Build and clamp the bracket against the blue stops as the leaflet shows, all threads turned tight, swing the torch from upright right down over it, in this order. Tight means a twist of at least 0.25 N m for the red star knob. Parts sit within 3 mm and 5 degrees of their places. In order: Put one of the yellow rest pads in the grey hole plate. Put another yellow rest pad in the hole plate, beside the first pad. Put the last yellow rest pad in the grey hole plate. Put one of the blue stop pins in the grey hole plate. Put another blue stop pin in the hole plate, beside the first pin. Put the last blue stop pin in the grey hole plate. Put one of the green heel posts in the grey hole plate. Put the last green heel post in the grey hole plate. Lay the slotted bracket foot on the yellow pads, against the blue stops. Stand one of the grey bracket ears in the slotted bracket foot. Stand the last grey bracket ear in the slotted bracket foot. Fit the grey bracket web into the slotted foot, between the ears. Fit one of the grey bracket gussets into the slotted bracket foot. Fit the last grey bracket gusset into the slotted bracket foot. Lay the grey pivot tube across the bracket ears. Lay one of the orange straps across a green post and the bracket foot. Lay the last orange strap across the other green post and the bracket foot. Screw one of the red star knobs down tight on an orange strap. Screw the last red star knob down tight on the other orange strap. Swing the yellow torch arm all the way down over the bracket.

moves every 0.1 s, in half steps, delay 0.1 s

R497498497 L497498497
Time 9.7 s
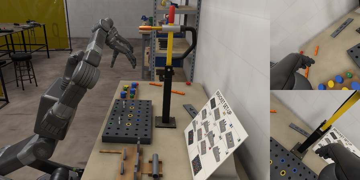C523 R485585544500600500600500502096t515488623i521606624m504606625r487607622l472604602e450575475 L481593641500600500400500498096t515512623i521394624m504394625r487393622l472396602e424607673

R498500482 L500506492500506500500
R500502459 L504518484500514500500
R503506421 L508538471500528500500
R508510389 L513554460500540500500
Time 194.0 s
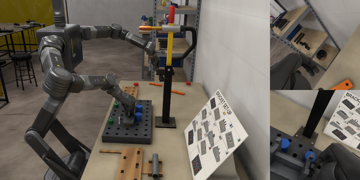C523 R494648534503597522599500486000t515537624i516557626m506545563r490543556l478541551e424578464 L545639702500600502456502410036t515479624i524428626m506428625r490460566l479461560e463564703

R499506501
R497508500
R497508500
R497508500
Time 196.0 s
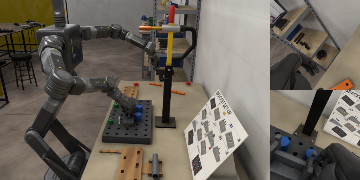C523 R494651534504597522599500484011t515528624i515566626m506543568r490541560l479539555e425580465 L545639702500600502456502410036t515479624i524428626m506428625r490460566l479461560e463564703

R500498500m500501504r500500504l500500503
hold
Rr500500502l500500502
Rm500500502
Rr500500501
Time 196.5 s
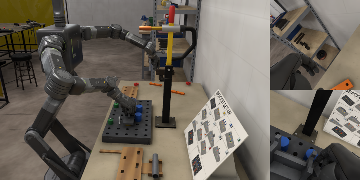C523 R494651534504597522599500484011t515528624i515566626m506543574r490541565l479539559e425580465 L545639702500600502456502410036t515479624i524428626m506428625r490460566l479461560e463564703

R497492500
R497476500
R499452499
R499424499
R503412489
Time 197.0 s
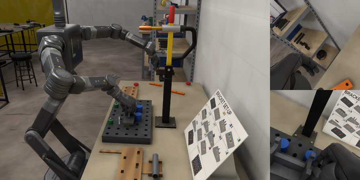C523 R494648535504597522599500484011t515528624i515566626m507543574r490540566l479539560e425579464 L545639702500600502456502410036t515479624i524428626m506428625r490460566l479461560e463564703

R509418470497498500500
R515448446496498502500
R521492429494498503500
R522522427496498502500
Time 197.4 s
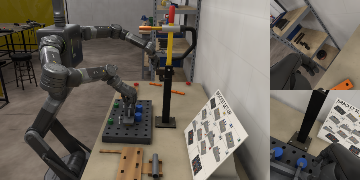C523 R495634529504598520599500484011t515528624i515566626m507543574r490540566l479539560e421572461 L545639702500600502456502410036t515479624i524428626m506428625r490460566l479461560e463564703

R518532440496498502500e486494495
R512524459e491496497
Re500494500
R500502494499500499500
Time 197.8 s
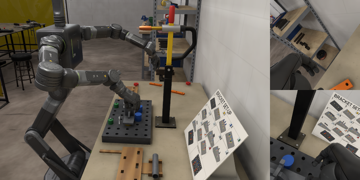C523 R500638517502598518599501485011t515528624i515566626m507543574r490540566l479539560e417571460 L545639701500600502456502410036t515479624i524428626m506428625r490460566l479461560e463564703

R499498501
hold
hold
hold
hold
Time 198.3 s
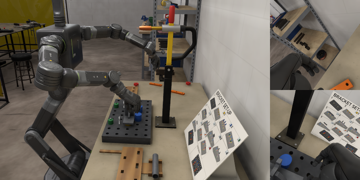C523 R500639517503598518599500486011t515528624i515566626m507543574r490540566l479539560e418570460 L545639701500600502456502410036t515479624i524428626m506428625r490460566l479461560e463564703

R499498499
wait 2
R497498500i500501500
Rt500493502i500509502m499501508
Rt500479503i501521502m498506527
Rt500467500i504530500m497532546
Rt501467497i508530497m498553543
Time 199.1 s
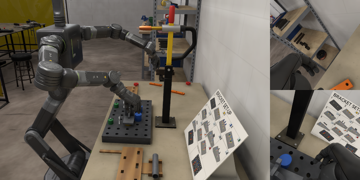C523 R500639517503598518599500485032t514516627i516580628m507545592r490540566l479539560e417570460 L545639701500600502456502410036t515479624i524428626m506428625r490460566l479461560e463564703

Ri506521496m501555524
Ri505510497m503536505
Rm503516499
hold
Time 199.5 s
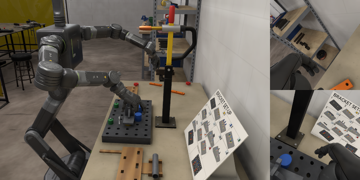C523 R500639517503598518599500485096t515489623i523603625m505603625r490540566l479539560e417570460 L545639701500600502456502410036t515479624i524428626m506428625r490460566l479461560e463564703

R498500496t500503501i501497500m501494500
R502502486t500509501i500492500m500488500
R506506473497500500500t500511501i500492499m500488500
R512508459t499512500m500488500
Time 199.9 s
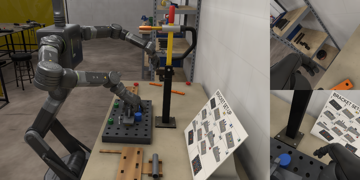C523 R500639515503598518599500486087t516494625i523595627m506597625r490540566l479539560e417570460 L545639701500600502456502410036t515479624i524428626m506428625r490460566l479461560e463564703

R516512449496498502500t499511500i500493499m500488500
R521516434494498500500t500512500i500489500m500488500
R523518426494498500500t500513500i500487500m500488500
R525520419494498500500t500511500i500488500m500489500
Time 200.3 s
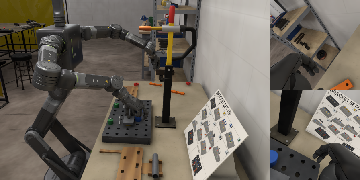C523 R505643503502599514599500487057t515510625i523583625m506581625r490540566l479539560e415570459 L545639701500600502456502410036t515479624i524428626m506428625r490460566l479461560e463564703

R525520419494498500500t500510500i500495500m500495500
R526520417494498500500t500502500i500495500m500496500
R526520417494498500500t500503500i500496500
R526518417492498500500t500500499i500499500m500499500
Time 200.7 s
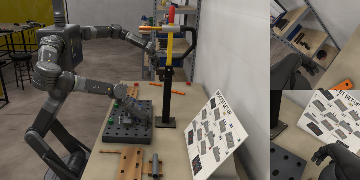C523 R509646489501599511599500488043t515518625i523576625m506574625r490540566l479539560e416570459 L545639701500600502456502410036t515479624i524428626m506428625r490460566l479461560e463564703

R526518417t500506499i500498500m500497499r500500499l500500499
R525520419493498499500t500502500m501500500r500500501l501500500e521502506
R525520419494498500500t500504500i500497500m500498500r500500499
R526518417492498500500t500499500i500499500m500501500r500500501l500500501
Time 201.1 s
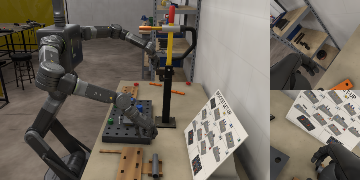C523 R515651472501600507599500490037t515521624i523573625m507573625r490540566l479539559e420571461 L545639701500600502456502410036t515479624i524428626m506428625r490460566l479461560e463564703

R526518420t500499500m500501500
R525520421493498499500i500501500
R522518427494498500500
R519514436494498500500
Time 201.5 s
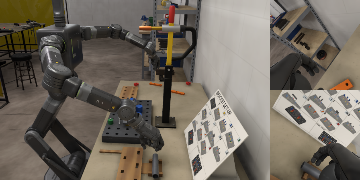C523 R521655457500600503600500491038t515520624i523573625m507573625r490540566l478539560e425575464 L545639701500600502456502410036t515479624i524428626m506428625r490460566l479461560e463564703

R517510447494500500500
R512508459494500500500
R508504474
R501502487
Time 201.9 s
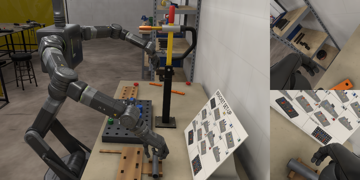C523 R523657448500600500600500491038t515520624i523573625m507573625r490540566l478539560e430578467 L545639701500600502456502410036t515479624i524428626m506428625r490460566l479461560e463564703

hold
hold
R499496501
hold
hold
R499496501
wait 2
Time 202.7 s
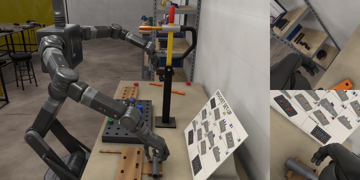C523 R524657448500600500600500491038t515520624i523573625m507573625r490540566l478539560e430579467 L545639701500600502456502410036t515479624i524428626m506428625r490460566l479461560e463564703

hold
R500510503500498500500
R502524504
R502536504500498500500
R500536503499498499500
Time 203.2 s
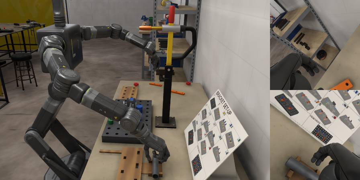C523 R524661448500600500600500492038t515520624i523573625m507573625r490540566l478539560e432582469 L545639701500600502456502410036t515479624i524428626m506428625r490460566l479461560e463564703

R499532501
R499528501t500502500i500497500m500498500
R499516501t500504500i500495500m500495500
R500506503
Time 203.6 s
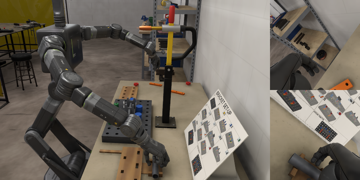C523 R524667448500600500600500493035t515522624i523571625m507572625r490540566l478539560e434586471 L545639701500600502456502410036t515479624i524428626m506428625r490460566l479461560e463564703

Rt500504500i500495500m500495500
R497498500t500503500i500495500m500495500
Rt500503500i500495500m500495500
Rt500503500i500495500m500495500
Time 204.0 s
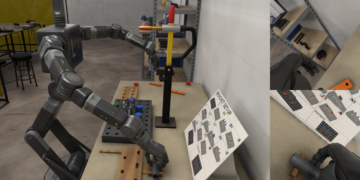C523 R524667448500600500600500493026t515525624i523566625m507566625r490540566l478539560e434586471 L545639701500600502456502410036t515479624i524428626m506428625r490460566l479461560e463564703

Rt500499500i500499500m499500500
Rt500505499i500498499m500498499r500500499l501500499
Rt501511497i499496498m500496498r500500497l501500497
R499494501t501515497i499493498m500494498
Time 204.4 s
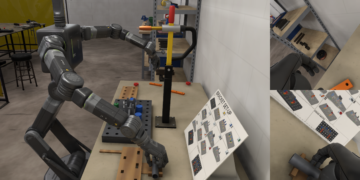C523 R524667448500600500600500493024t515526624i524565625m506565625r490540566l479539560e434586471 L545639701500600502456502410036t515479624i524428626m506428625r490460566l479461560e463564703

R499472501t501513497r500500497
R497446509t501513497i499492498m499493498r500500497l501500497e488458478
R490420537r500500497
R478414573r500500497
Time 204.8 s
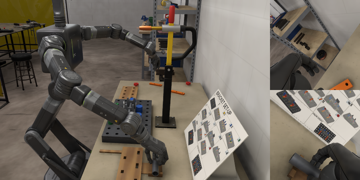C523 R524662449500600499600500493022t515527624i523564625m506564625r490540562l479539556e432583469 L545639701500600502456502410036t515479624i524428626m506428625r490460566l479461560e463564703

R468420610r500500497l500500498
R463430630
R462440640r500501497l500500498
R462442640
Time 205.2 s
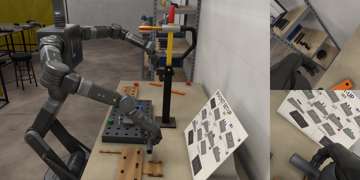C523 R517647472501600499600499493022t515527624i523564625m506564625r491540559l479539553e421569461 L545638701500600502456502410036t515479624i524428626m506428625r490460566l479461560e463564703

R463444641
R462448643r499501499l500501499
R460454644
R459460645e531496510
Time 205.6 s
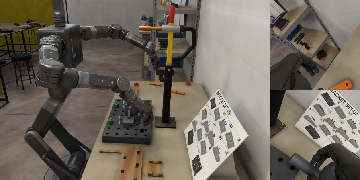C523 R510638498501600499600499493022t515527624i523564625m506564625r490541557l479540552e420568460 L545639701500600502456502410036t515479624i524428626m506428625r490460566l479461560e463564703

R460466644t500513497r500501499l500501499
R460470647
R459476648
R459478645e585514544
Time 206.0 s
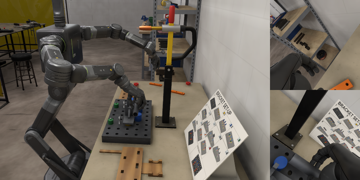C523 R502633525501600499600499493022t514527624i523564625m506564625r490542556l478541551e430569465 L545639701500600502456502410036t515479624i524428626m506428625r490460566l479461560e463564703

R459480640e591512553
R463486627e589514560
R473508590e567520552
R484526549
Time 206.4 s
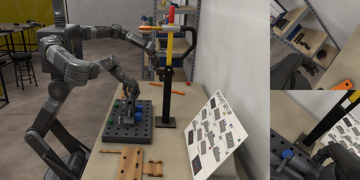C523 R496630547501600499600499493022t514527624i523564625m506564625r490542556l478541551e442571473 L545639702500600502456502410036t515479624i524428626m506428625r490460566l479461560e463564703

R492526514
hold
hold
hold
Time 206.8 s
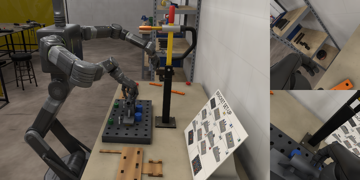C523 R494635551500600499600500493022t514527624i523564625m506564625r490542556l478541551e447574477 L545639701500600502456502410036t515479624i524428626m506428625r490460566l479461560e463564703

hold
hold
hold
R500498497
hold
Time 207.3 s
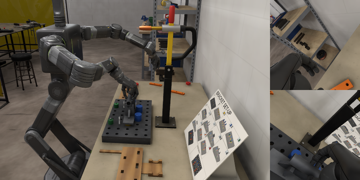C523 R494635551500600499600500493022t514527624i523564625m506564625r490542556l478541551e447574477 L545639702500600502456502410036t515479624i524428626m506428625r490460566l479461560e463564703

hold
Rt502514496i499493498m500493497r500501499l500501500
hold
hold
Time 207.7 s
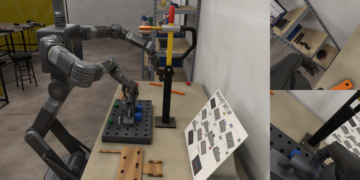C523 R495635551500600499600500493022t515527624i523564625m506564625r490543556l478542551e447574477 L545639702500600502456502410036t515479624i524428626m506428625r490460566l479461560e463564703

R499498499500502500500
R503500500500504500500
R503504500
R501506501
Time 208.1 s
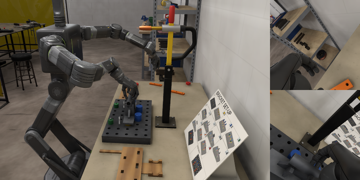C523 R495635551500600499600500491022t515527624i523564625m506564625r490543556l478542551e447575478 L545639702500600502456502410036t515479624i524428626m506428625r490460566l479461560e463564703

R499508501
R497508500
R499510499
R499510499
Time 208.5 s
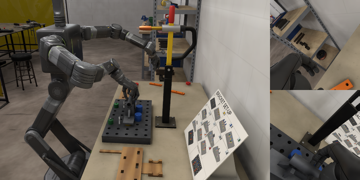C523 R495637551500600499600500491022t515527624i523564625m506564625r490543556l478542551e447575478 L545639702500600502456502410036t515479624i524428626m506428625r490460566l479461560e463564703

R499510499
R497508500
R497508500
R497508500
